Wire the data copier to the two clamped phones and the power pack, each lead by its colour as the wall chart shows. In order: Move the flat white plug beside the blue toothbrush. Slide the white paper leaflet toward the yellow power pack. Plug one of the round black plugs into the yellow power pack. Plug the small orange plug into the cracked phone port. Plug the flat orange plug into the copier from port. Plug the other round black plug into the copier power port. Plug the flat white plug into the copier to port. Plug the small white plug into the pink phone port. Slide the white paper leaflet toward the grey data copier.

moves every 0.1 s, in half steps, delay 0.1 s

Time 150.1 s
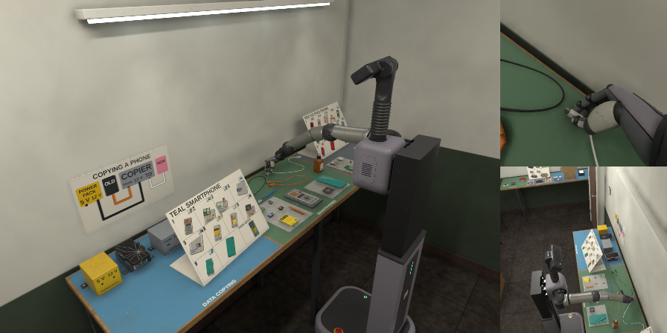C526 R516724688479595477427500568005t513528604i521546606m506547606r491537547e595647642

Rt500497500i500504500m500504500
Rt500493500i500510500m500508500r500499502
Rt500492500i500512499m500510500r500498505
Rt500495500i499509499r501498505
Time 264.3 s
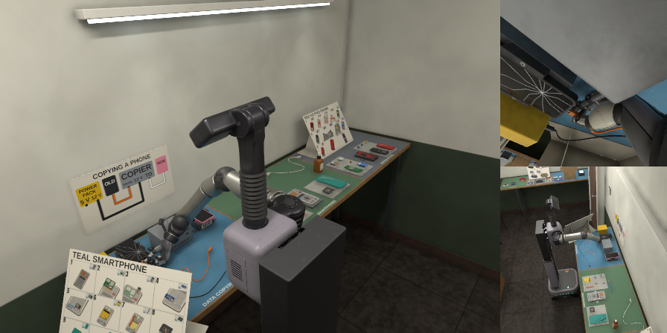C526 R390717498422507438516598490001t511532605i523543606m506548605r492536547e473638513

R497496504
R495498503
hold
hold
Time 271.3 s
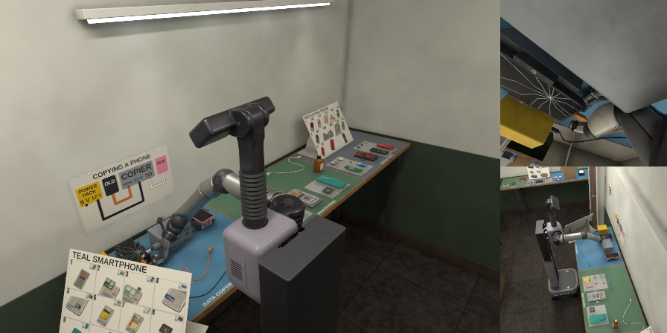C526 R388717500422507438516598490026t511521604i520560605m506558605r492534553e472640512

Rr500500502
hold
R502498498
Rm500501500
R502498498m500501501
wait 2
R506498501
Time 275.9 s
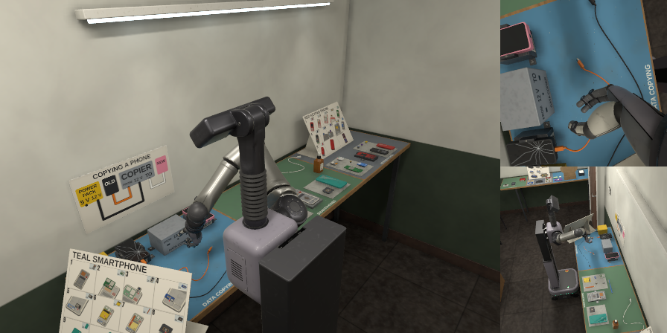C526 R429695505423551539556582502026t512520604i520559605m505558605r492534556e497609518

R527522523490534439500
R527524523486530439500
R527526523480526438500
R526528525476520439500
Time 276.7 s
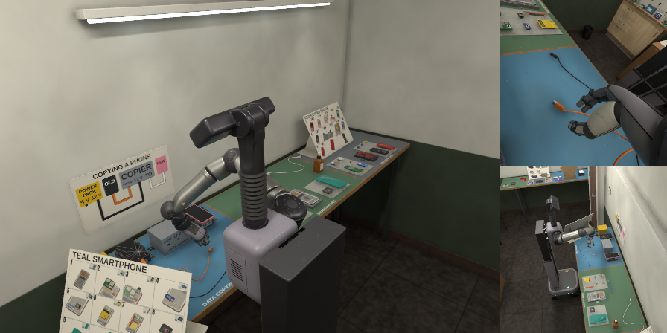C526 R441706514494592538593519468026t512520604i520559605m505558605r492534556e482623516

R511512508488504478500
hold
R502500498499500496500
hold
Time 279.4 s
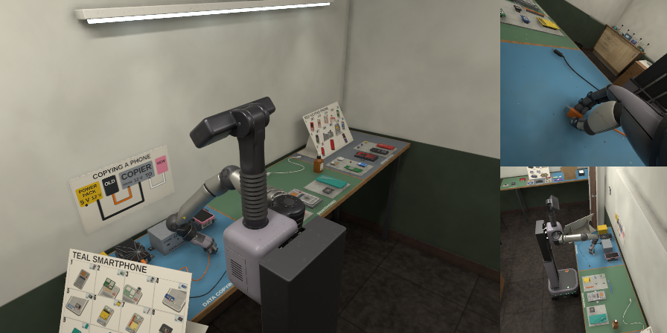C526 R448724521511595529594499466010t513528605i520549606m505552605r492534555e478639517

Rt500504500i500493500m500495500
Rt500499500i500498499m500495500
Rm500495500
Rm500495500
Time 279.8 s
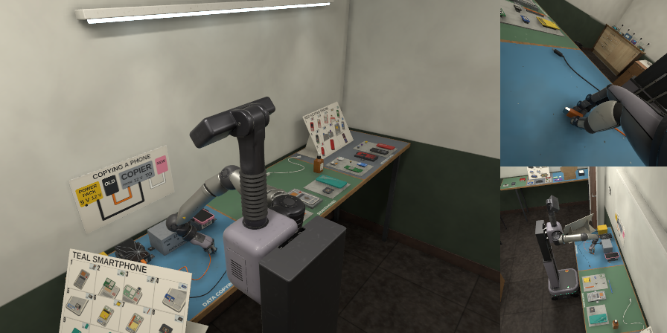C526 R448724521511595529594499466006t513527605i520545606m505548605r492534555e478639517

Rm500495500
Rt500507498i499497499m500500499
Rt500512497i499495499m499499499r500500498
Rt500513496m499498498
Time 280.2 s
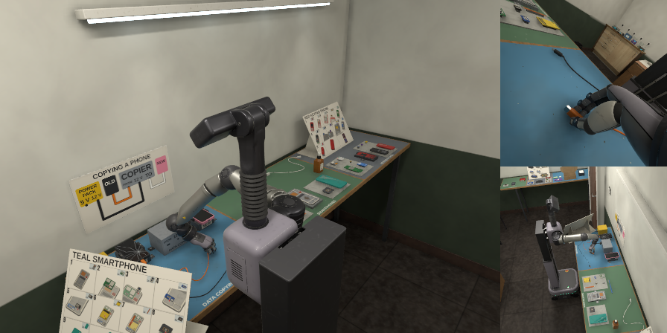C526 R448724521511595529594500466005t513528605i520545605m506545605r492534555e478639517

Rt501510497r500500497
Rt501510497i499495498m500496498
Ri498494498r500500498
Rr500500498
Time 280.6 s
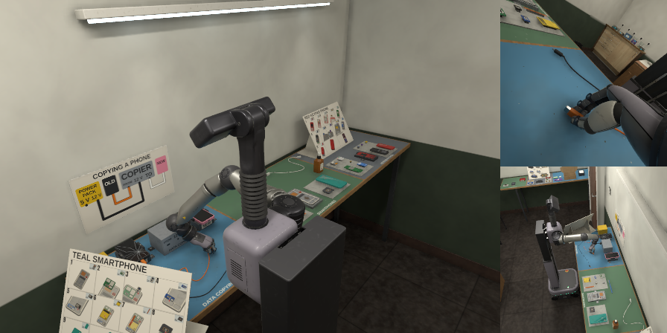C526 R448724521511595529594500466004t512529604i520545605m505546605r492534552e478639517

R500494498t501512496i498494497r500500498
R500488498t501513496i499493497m499495498r500500498
R500472498502500500500r500500498
R498456498502498502500t502513496r500501498
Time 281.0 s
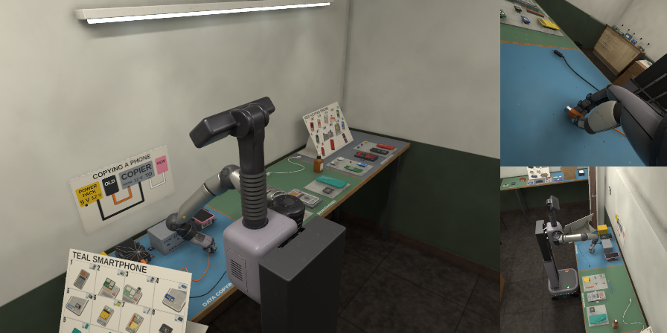C526 R448723521511595529594500466003t512529604i520545605m505546605r492534549e478637517

R497444495505494509500
R493440491508488515500
R488444486512480526500r500501499
R483454483516472537500
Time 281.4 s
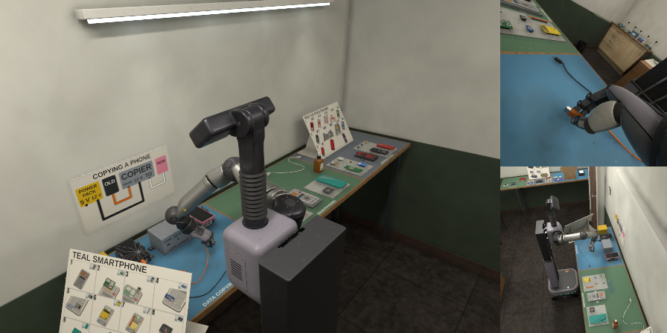C526 R447713521500594533596509473003t512529604i520545605m505546605r492535548e482628518

R479464480516466547500
R477472478517462554500m500494497r499501499
R477478478513462557500t502515495i498492497m500493497
R475482480510462559500t502517494i497491496m500492496
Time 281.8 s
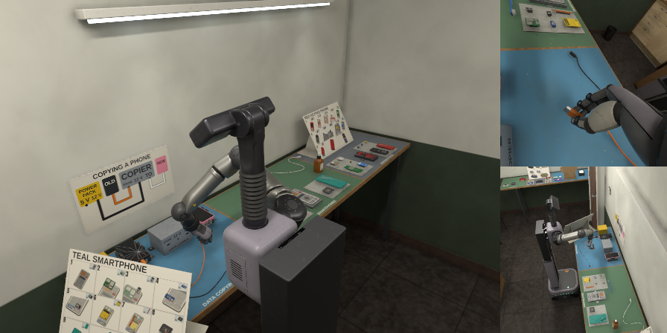C526 R442708518469587539593537493003t512529604i520545605m505546605r491536547e488620519

R475488482504462560500t503518493
R473492481500462559500e563494525
R473494481496464560500e568512532
R471498481492464560500
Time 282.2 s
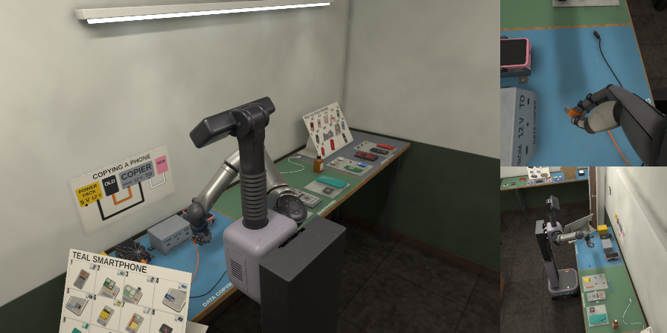C526 R436705514428564527569571516003t512530604i519545605m505545605r491536547e501615523

R471502481486464559500
R471506481480464558500
R468510483476466557500
R468514485472466556500
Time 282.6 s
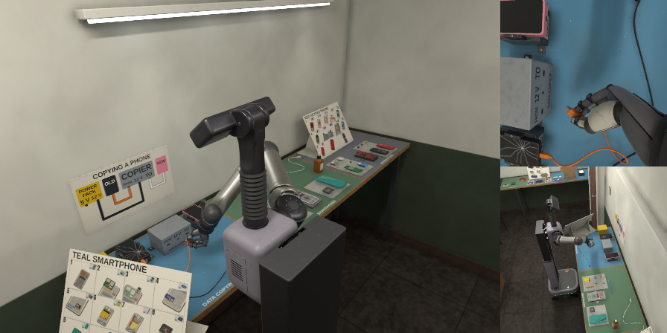C526 R430705511408539507540590519003t512530604i519545605m505546605r491536547e510621528

R465522490471468552500
R466530496470470544500
R467538503476476533500
R470542509482484523500
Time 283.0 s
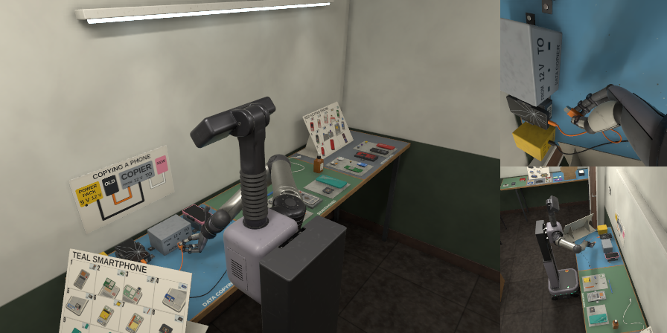C526 R424708508402509484508599506003t512530604i519545605m505546605r491536547e521637533

R476540512490490512500
R482532513495496505500
R488518508t502514496i499492497m499494497
Rt502512496i499493497m499495497
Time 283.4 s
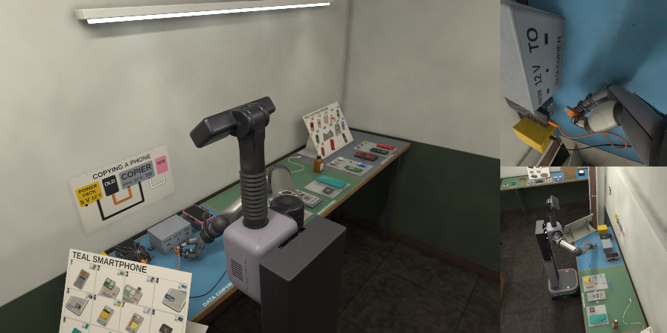C526 R419714510403500478500600500003t512530604i520545605m505546605r491536547e521648533

hold
hold
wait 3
R498498500
hold
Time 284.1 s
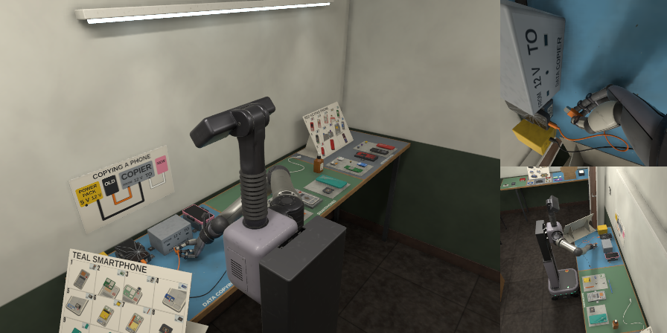C526 R419714510402500478500600500003t512529604i520545605m505546605r491536547e521648533

hold
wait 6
R493500503t502514495i498492497m500494497
R487502508500500498500t502516494i498491496m500493497
R477504516499500496500
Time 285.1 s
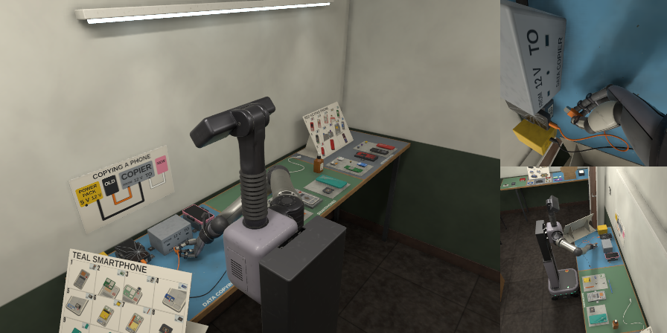C526 R419714511402500478500600500003t512529604i520545605m505546605r491536547e520648533

R472504522497500493500
R472504522497500493500
R479502517499500494500
R488502508
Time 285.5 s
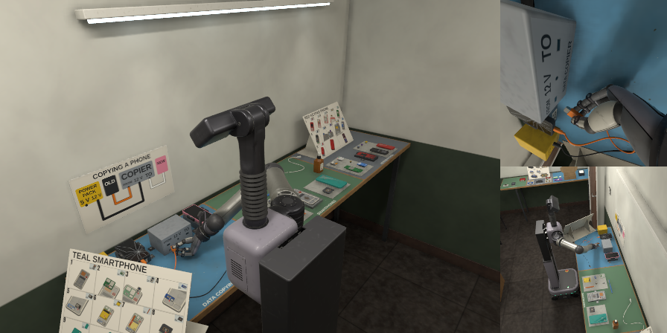C526 R415715514403503478503600499003t512530604i520544605m505546605r491536547e514645533

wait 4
R498498498
hold
hold
hold
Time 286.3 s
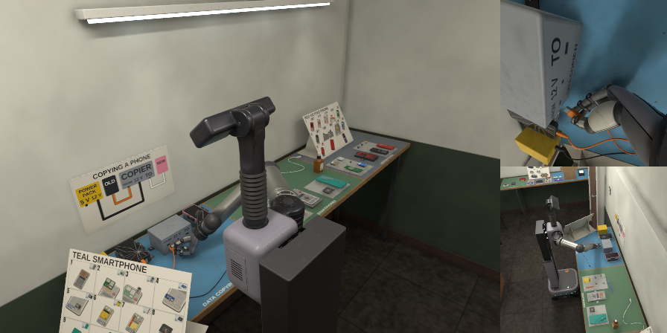C526 R413716516403505478505600499003t512530604i520544605m505546605r491536547e512643532

R500502502504490503500
R499506508507480505500
R498508514511472506500
R498510514511472506500
R494506511510480504500
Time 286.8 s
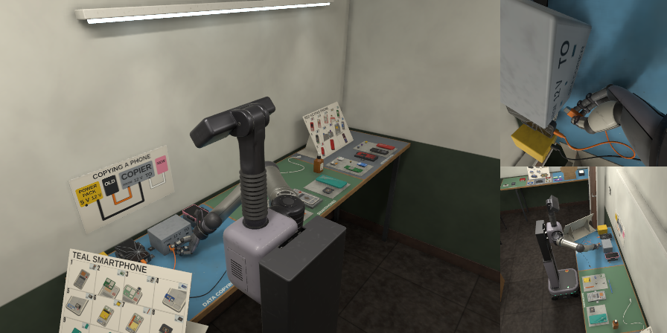C526 R413717517405503469503600502003t512530604i520544605m505546605r491536547e511643532

R493502507
R493500503
R494498501
R496498501
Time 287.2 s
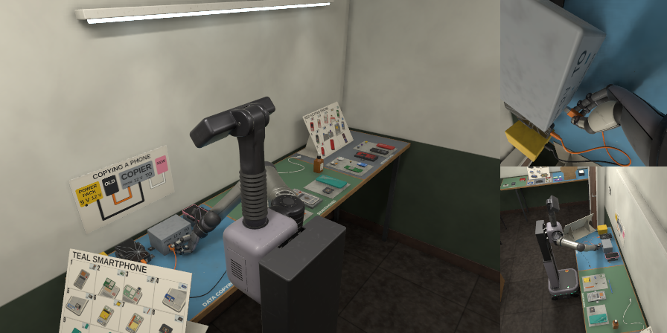C526 R412718519408503461501600507003t512530604i520544605m505546605r491536547e508643532

R496498501
R496500499498498500500
R496500497498496500500
R496500497498496498500
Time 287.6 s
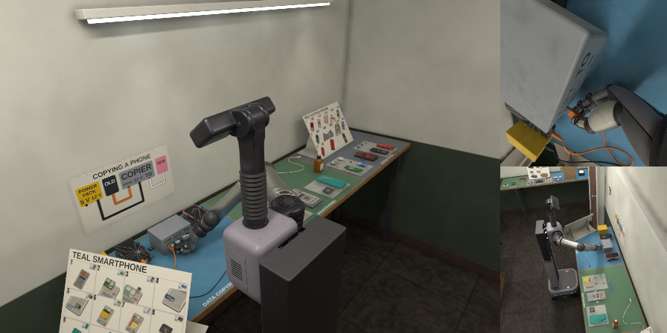C526 R411718519408503460501600506003t512530604i520544605m505546605r491536547e507643531

R496500497498494498500
R497500495496494497500
R494500497496494497500
R496500499496492497500
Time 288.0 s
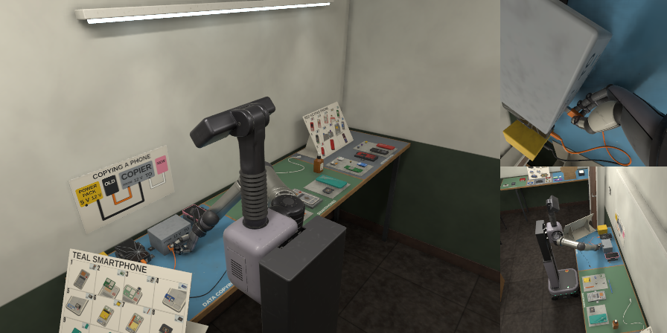C526 R411718519410503457502600504003t512529604i520544605m505546605r491536547e505642531

R498498502495490495500t504516495m499492496
R499496504495488493500t504517494i497491496
R499496504493488493500t505519493i497490496m499490495
R499496506493486493500t505522491i497489495m500490494
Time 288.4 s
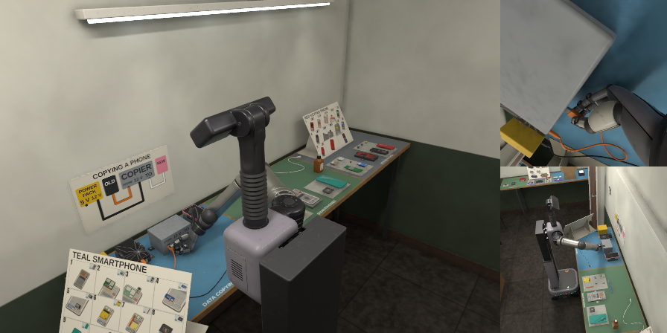C526 R411718519412504452504600502003t512529604i520544605m505546605r491536547e502641530

R499496506495488495500t505523490i498488495m500489494
R499496504497492495500
R497496504498496498500
R497496504
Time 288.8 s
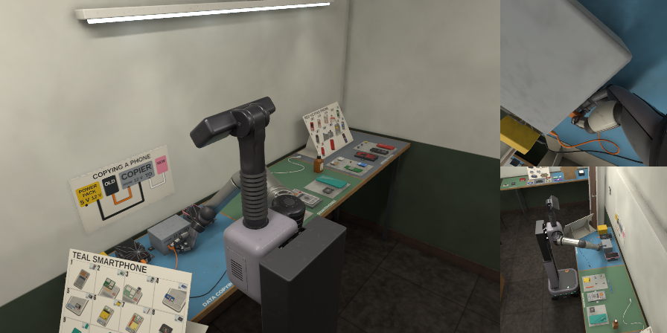C526 R411718520416506446508600498002t512530604i521544605m506545605r491536547e499640529

R497496504
R495496503
hold
R494498501
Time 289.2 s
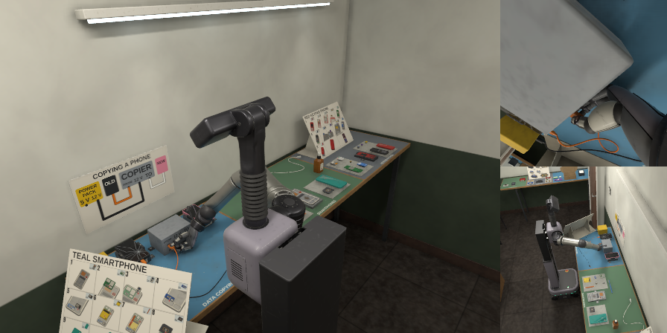C526 R411717520417506445508600498002t512530604i522544605m506545605r491536547e499639529

hold
hold
hold
Rt507531483i494483491m498485491
R493496503t507534481i494482490m498484490
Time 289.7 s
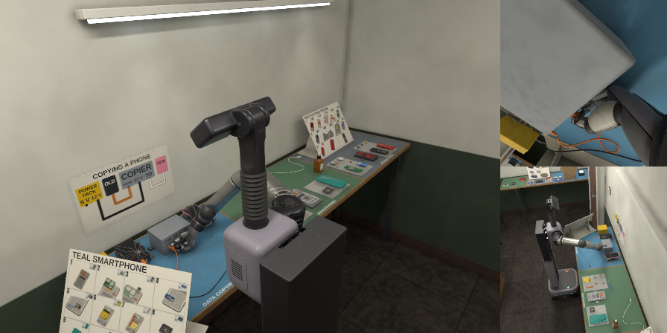C526 R411717520417506445508600498002t512530604i521544605m506545605r491536547e499640529

Rt508534481
hold
R493498503i496481489
hold
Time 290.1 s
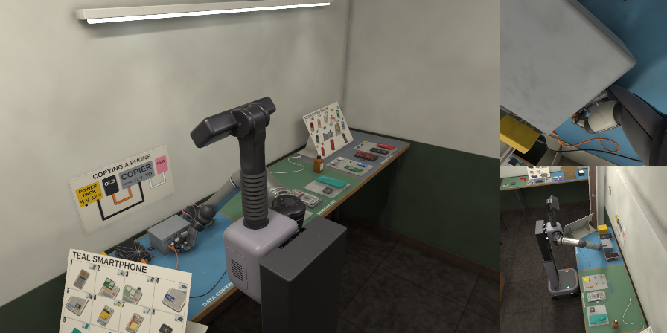C526 R411717520417506445508600498002t512530604i519544605m504545605r491536547e499639529

hold
R493498505
hold
R491498505
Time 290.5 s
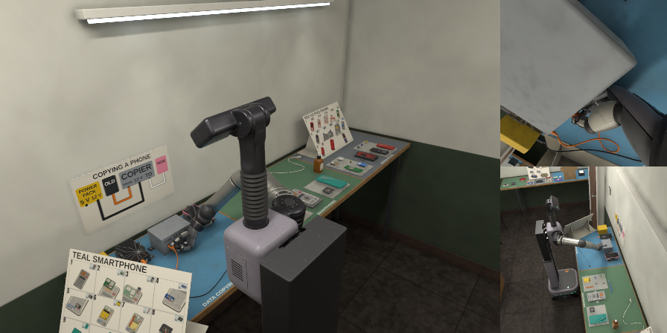C526 R411717520417506445508600498001t512530604i519544605m504545605r491536547e498640529

R491498505
hold
R491498507
hold
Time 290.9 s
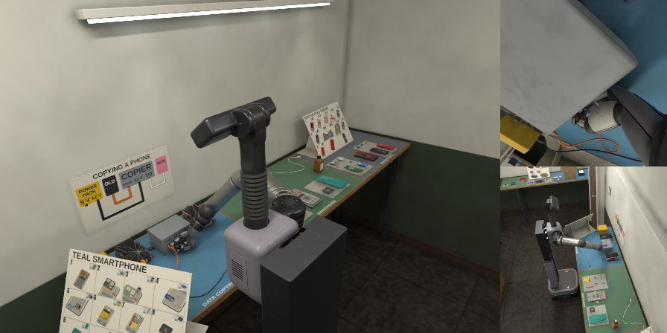C526 R411717520417506445508600498001t511530604i519544605m504545605r491536547e498640529

hold
R491498507
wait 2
R489496506
hold
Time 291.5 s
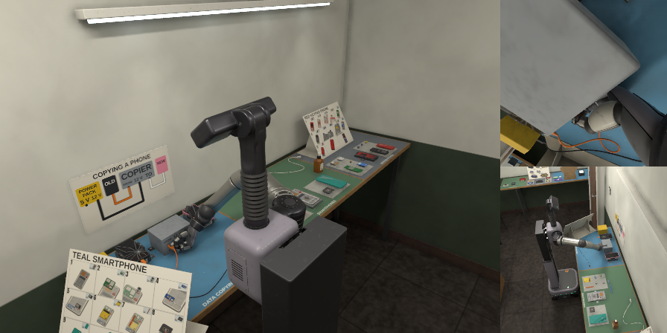C526 R411717520417506444508600498001t511530604i519544605m504545605r491536547e498640528

hold
R488498508
hold
hold
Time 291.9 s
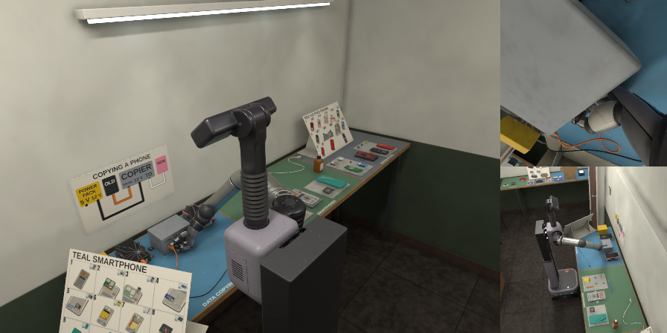C526 R411717520417506444508600498001t511530604i519544605m504545605r491536547e498640528

hold
R488496508
R486496510
R484496511
R484496513
R484496511
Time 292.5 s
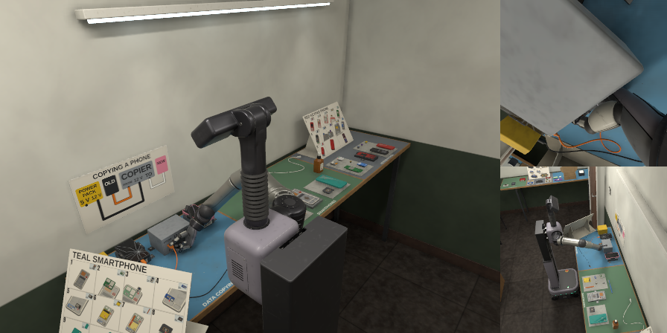C526 R410717521417506445508600498001t511530604i519544605m504545605r491536547e497640528

R486496510
R484496511
R484496513
R482496513
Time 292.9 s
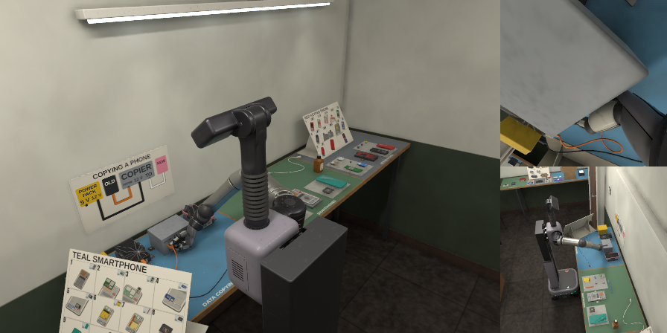C526 R410717521417506444509600498001t510530604i519544605m504545605r491536547e496641528

R481496515t507534480i496484491
hold
hold
hold
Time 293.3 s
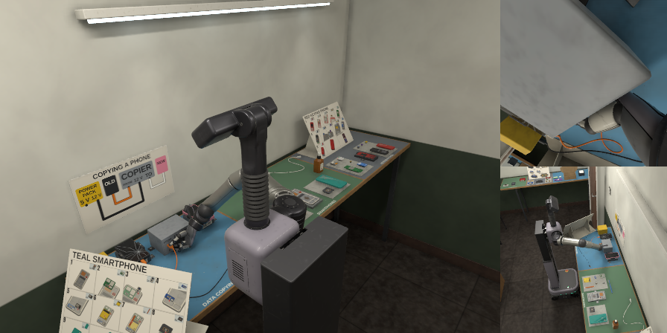C526 R409717522417506444509600498001t509531604i520544605m504546605r491536547e496641528

R486496512t504518493i498491497m500491496
R488496508t501500500i499500500m500499500
R491496507t500499500i500502500m500501500
R491496503t500498500i500503500m500503500
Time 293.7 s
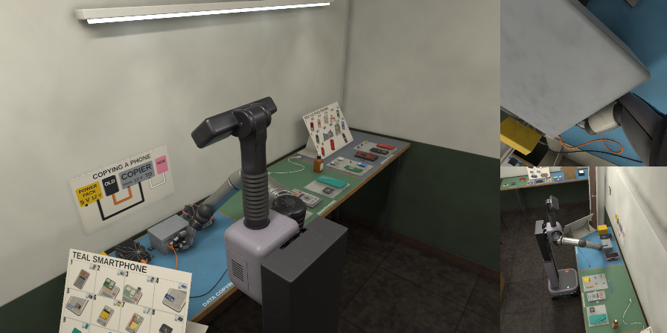C526 R409717522417506444509600498004t508529604i520545605m504546605r491536547e496641528

R496498499t501497500i501504500m500504500
R498498498t502493500i501510501m500508500r500499502
Rt503492500i501515500m500509500r500499504
Ri501516501m501507500r500499504
